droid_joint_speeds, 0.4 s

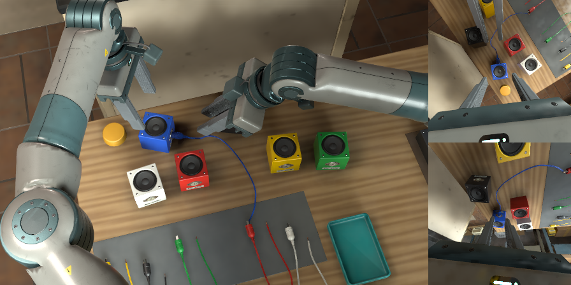R joints 76 9 -76 80 72 -64 5, 710 159 122, 24 51 -82, -90 44 1, 30. L joints 89 30 -86 55 -83 92 -91, 764 273 140, -7 -15 -99, -90 44 0, 72. Torso joints 735. Camera 190 253 1110, 43 -9 -90, -24 -97 -2

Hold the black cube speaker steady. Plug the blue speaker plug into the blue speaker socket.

done
